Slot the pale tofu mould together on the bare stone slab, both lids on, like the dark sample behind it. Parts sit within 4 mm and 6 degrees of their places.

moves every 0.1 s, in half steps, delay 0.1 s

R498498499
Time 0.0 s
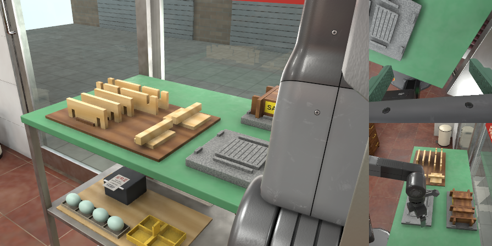C525 R595549398500600500600500491110e541456331

B501503500
B505510500
B510519500
R495500501 B515528500
B519537500
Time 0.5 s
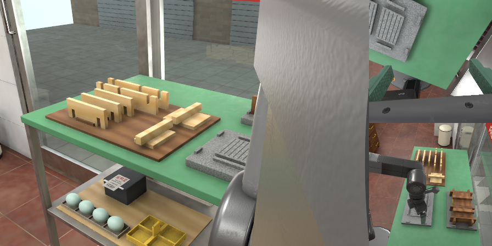C525 R588549403500600501600500491110e533456336

B522544500
B525550500
B527554500
B529557499
B530558499
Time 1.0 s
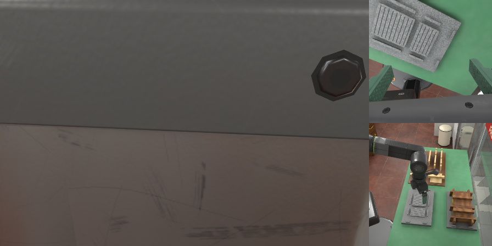C525 R564549417500600500600500491110e513456348

B529558500
B528556500
B527553500
B524548500
B521541500
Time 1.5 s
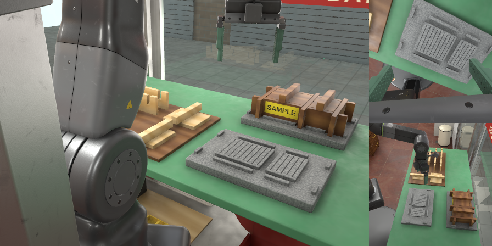C525 R532549437500600500600500491110e478456370

B517533500
B513525500
B508516500
B503507500
hold
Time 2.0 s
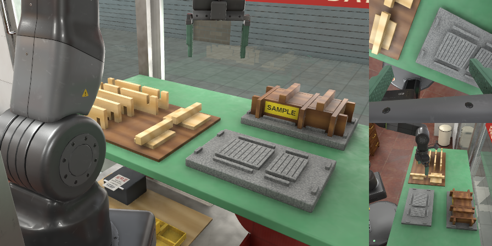C525 R520549444500600500600500491110e467456377

hold
hold
hold
R483506520500494500460
R466512541500486500460
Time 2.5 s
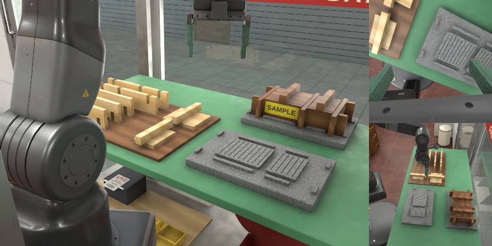C525 R520549445500600500600500492110e466456377

R452518560500478500460
R445520572500474500460
R442522577500474500460
R440524576500474500466
R440522576502472501500
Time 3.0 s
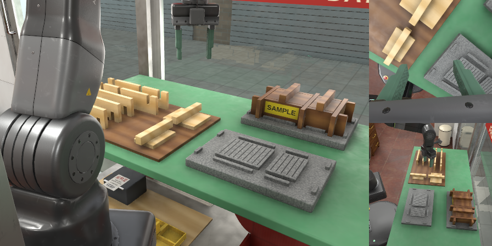C525 R506555463500600500599500514053e465459388

R442522577502472501500
R442522577502474501500
R440524576502474501500
R442524575502474501500
R442522575500474500500
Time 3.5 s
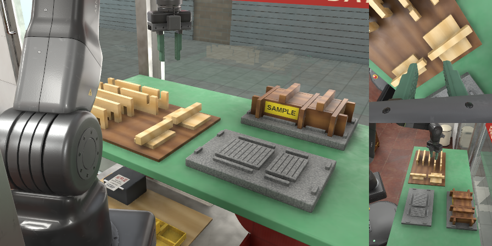C525 R488562487500600500591500542036e461467407

R443522576500472500500
R442522577502472501500
R442524575502474501500
R443528573502474501500
R445536572502474501500
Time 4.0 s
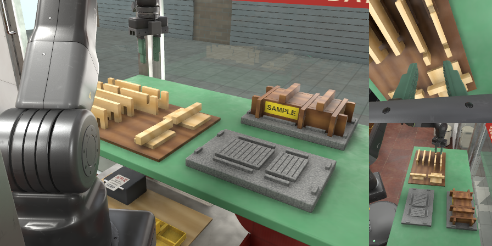C525 R474569507500600499579500562036e456476421

R447544569502474501500
R454558561503474499500
R464568548501474498500
R478560529500480500500
R491544511502486501500
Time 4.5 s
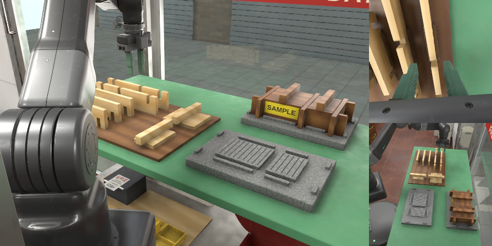C525 R461584524501600499561500579036e449492437

R497522501
R499506497
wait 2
R501498498
hold
R502498497
R502496497
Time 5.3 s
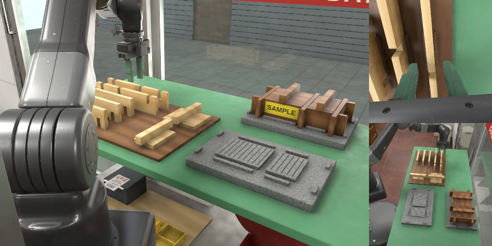C525 R460589525500600500557500582036e449495439

hold
hold
hold
R501520498
R501540498500498500500
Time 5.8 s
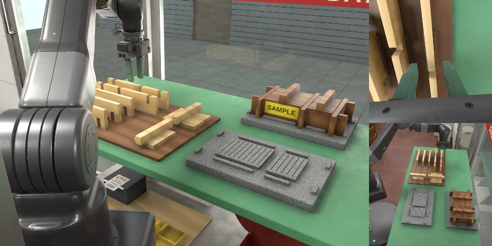C525 R461589525500600500557500582036e449495439

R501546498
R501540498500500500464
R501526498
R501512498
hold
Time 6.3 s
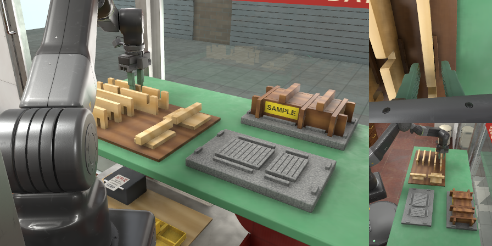C525 R461599525500600500557500582019e449499442

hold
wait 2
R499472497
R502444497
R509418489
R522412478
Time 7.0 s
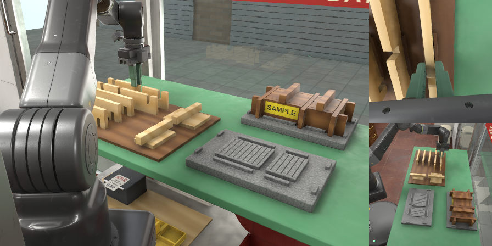C525 R461589524500600500557500582012e449494439

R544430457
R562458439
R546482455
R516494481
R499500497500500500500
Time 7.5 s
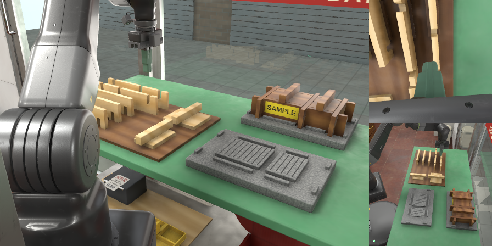C525 R472579514500600500557500582000e454484430

hold
hold
R486498512500500500536
R469500528499500497500
R455508541498500496500
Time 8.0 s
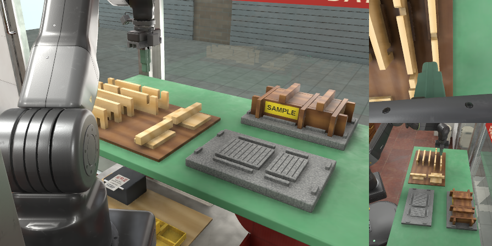C525 R470579516500600500557500582000e454485431

R450520545499502495500
R463544534
R478560522499500497500
R489554510
R496540502
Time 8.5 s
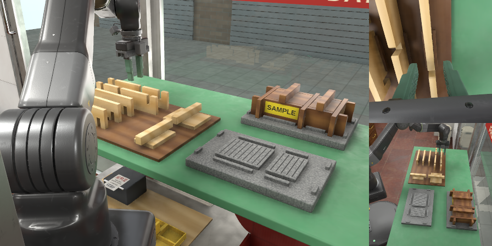C525 R460591526504600498558499582036e447497441

R499520497
hold
hold
hold
R506510494502500504500
R510520492503498507500
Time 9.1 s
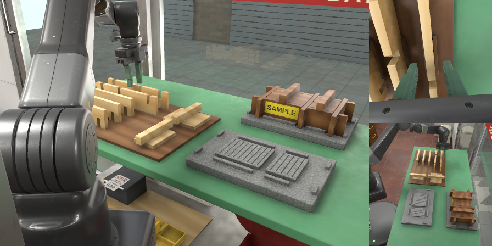C525 R460594525504600499557499582036e448498442

R509524493503498507500
R504522498501500503464
R502514497
R499506497
hold
